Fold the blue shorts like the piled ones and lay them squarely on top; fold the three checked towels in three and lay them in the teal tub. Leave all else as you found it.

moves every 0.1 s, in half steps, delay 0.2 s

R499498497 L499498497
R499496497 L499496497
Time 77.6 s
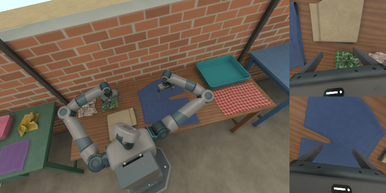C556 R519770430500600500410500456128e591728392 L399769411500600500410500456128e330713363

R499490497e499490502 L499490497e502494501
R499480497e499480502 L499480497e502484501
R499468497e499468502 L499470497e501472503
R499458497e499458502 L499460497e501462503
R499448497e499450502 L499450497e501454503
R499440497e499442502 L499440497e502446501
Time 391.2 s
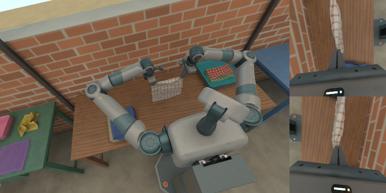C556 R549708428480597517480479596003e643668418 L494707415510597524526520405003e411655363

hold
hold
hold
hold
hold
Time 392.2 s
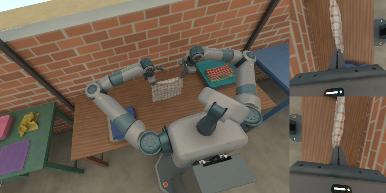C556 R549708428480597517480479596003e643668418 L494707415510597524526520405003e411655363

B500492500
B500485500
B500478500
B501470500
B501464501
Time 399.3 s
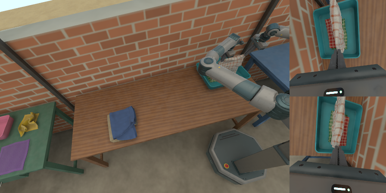C556 R706734505480597517480480596003e797682463 L651734492510597523525520405003e586671414

R492536537502502501500 L491538539503498499500
R491534539 L490534541
R491534539 L491534539504500500500
R491534539 L491534539
R491534539504500500500 L489534538
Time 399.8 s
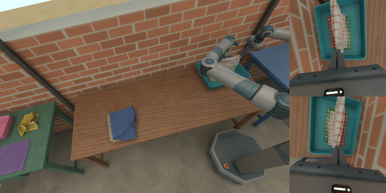C556 R704742513480597517481479596003e793685464 L649742500510597524526521406003e590675417

R491534539 L491534539
R490534541 L491534539503498502500
R492534542 L491534539
R490534541503500502500 L490534541
R491532539 L490532541504500500500
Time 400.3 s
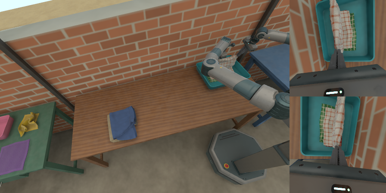C556 R702749522480596518481478596003e787688464 L647749508510596525526522406003e594679420

R491532539504502500500 L490534541
R491532539504502500500 L491532539504500500500
R491532539 L491532539
R492530537504500500500 L490528536504498500500
R492524530 L494522529
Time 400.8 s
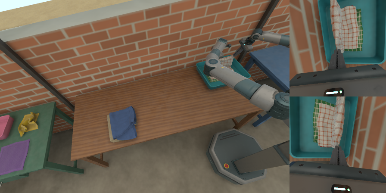C556 R700756530480596520481476595003e780691464 L645756517509596527526524406003e600683423

R494516522504500500500 L494518522
R496508511 L497510512503500502500
hold
hold
hold
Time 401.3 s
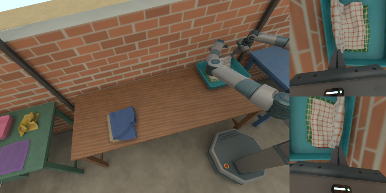C556 R698761536479595522481474595003e776692464 L643761523509595528527525407003e604686425

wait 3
L499496497
hold
hold
R501488503 L501488503
R500478507 L500478507
R500466512 L502466513
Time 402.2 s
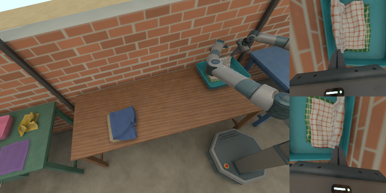C556 R698761536479595522481474595003e776692464 L643761523508595529526526407003e604686425

R502462513 L502464513
R500470507 L503470506
R504482498502500501500 L503482495
R505498480503500502500 L505498480504498500500
R508510467506500501500 L507510465
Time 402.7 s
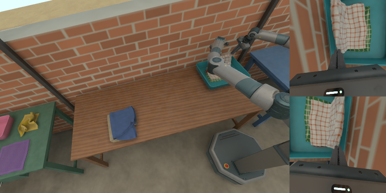C556 R698755538479595522481474595003e775689465 L643755525508595529526526407003e606683426

R510518459506500501500 L509518457506498501500
R508522458506500501500 L510520455506498501500
R509524461508500502500 L511524458508498502500
R508526463508500502500 L509526461508498502500
R509530466508500502500 L508530463508498502500
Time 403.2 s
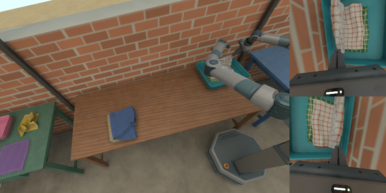C556 R700759532478594526482470594003e784693463 L645759518507594533528530409003e598685422

R508528467508500502500 L506530466509498501500
R507530469508500502500 L508530467509498501500
R507532469508500502500 L506530466509498501500
R505530468508500502500 L509530466508498502500
R508532467508500502500 L508530467508498502500
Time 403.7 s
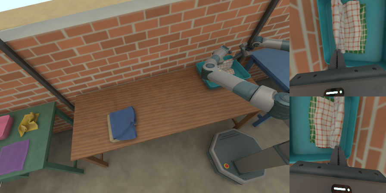C556 R701766525477592532483464591003e791698461 L647766511505592539529536411003e593689417

R507532469508500502500 L507532469508498502500
R507532469508500502500 L508532467508498502500
R506532471508502502500 L508532467508498502500
R507530472508502502500 L507532469509498501500
R507532472510500503500 L506534471509498501500
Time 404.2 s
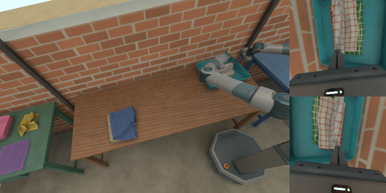C556 R703772520476590537483459590003e796703458 L648772505503590544529541414003e590694413

R506532471510500503500 L507534472509498501500
R507534472510500503500 L507534472508498502500
R506534474509502501500 L507534472510498503500
R506534474508502502500 L506534474510498503500
R504536474510502503500 L505536473510498503500
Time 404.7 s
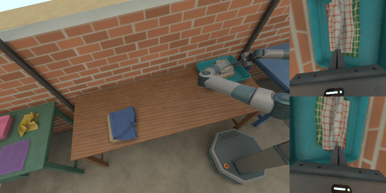C556 R704779515474587542485453587003e800709454 L649779500501587549530547417003e588700410

R504534474510502503500 L505534475510498503500
R504532477511502502500 L504532477508498502500
R504526481 L504526481508498502500
R504520486506500501500 L502520485
R503512490 L501512491504500500500
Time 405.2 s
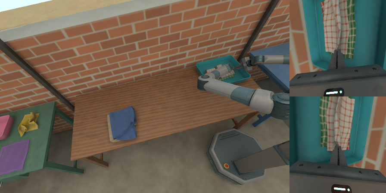C556 R705786510474584548486447584003e802715451 L650786495499584554530552420003e588706406

hold
L502500497
hold
hold
hold
R501500494500500500505 L502500492500498500505
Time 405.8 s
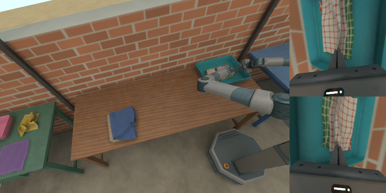C556 R705788509473583549487446583003e803716449 L651788494499583556530554421003e588708405

R502502489500498500523 L502502485500498500523
R504502481 L504502477
R506498474498498499506 L506498471498500499506e497498498
R508490458492498498500 L510490459494500499500e491488499
R512482449486498496506 L511482451488502497506
R512464449480496495500 L511464451481504496500
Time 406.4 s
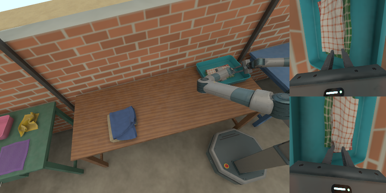C556 R706788506473583548486447583032e805717449 L651788491499583555531553421032e587708404

R511446458478496494504 L508446456476504493504
R509432466478496494500 L507434465476504493500
R508430467481498493500 L507428469480504495500
R508430470484498495500 L506430471483504497500
R508430470489500496504 L504430470488504497504
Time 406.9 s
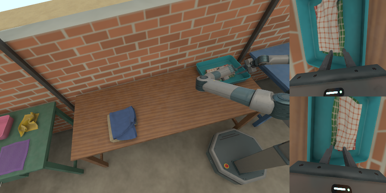C556 R708780498475590537482459589042e807709452 L653780483503590544531541414042e583700405

R510432471490500497500 L504432470489502498500
R508432470490500497500 L504430470491502499503
R508432470492500498500 L506432471491502499500
R508430470492500498505e501458514 L505432473491504499500
R507430472492500498500 L505432473491504499500
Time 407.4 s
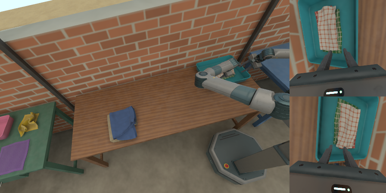C556 R710766492477593529481466592046e809702454 L654766477505593537529534411049e580691406

R507430472490500497500 L502430473491502499504e492454505
R507430472490500497500 L502430473492502498500e494454503
R507432472491500495504 L502430473492502498500e494454503
R507430472493500496500 L503430476491504499500
R507432472493500496500 L503432476491504499504
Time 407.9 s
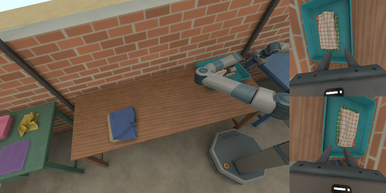C556 R712752487479595524481472594055e809693457 L655752472506595531528528408053e578682406

R506432474492500498500 L503432479491504499500
R506436478492500498503 L503438479492502498500
R505446480492500498500 L501446482494502499500
R505458484 L501458487494500499500
R502474489 L499474490
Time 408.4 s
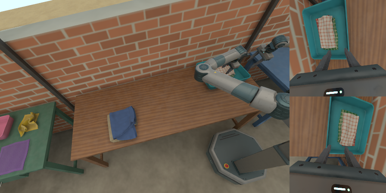C556 R713739482481596519480477595058e809686459 L655739468508596526526523406057e577675406

R501486494
hold
L501496498
hold
hold
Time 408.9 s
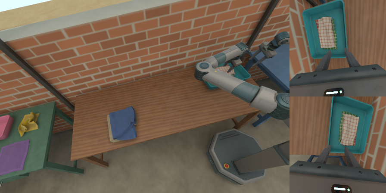C556 R713735480482597517480479596058e809684459 L655735467508597523526520406057e577673406

hold
hold
hold
hold
hold
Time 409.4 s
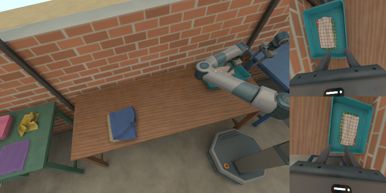C556 R713735480482597517480479596058e809684459 L655735467508597523526520406057e577673406

hold
hold
hold
hold
hold
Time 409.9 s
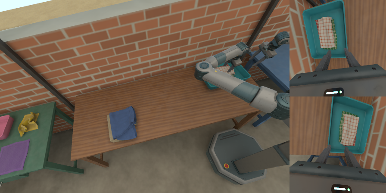C556 R713735480482597517480479596058e809684459 L655735467508597523526520406057e577673406

done
